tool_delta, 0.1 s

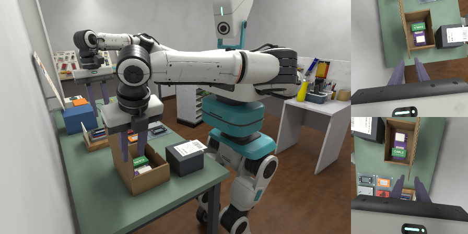R -293 287 719, 5 100 -7, -84 0 -54, 34. L -127 306 460, -18 94 29, 84 0 54, 34. Base. Camera 519, -2 41 91, 100 4 0

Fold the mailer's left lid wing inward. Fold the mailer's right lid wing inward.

R500500501500500500500 L500500501 B500500500
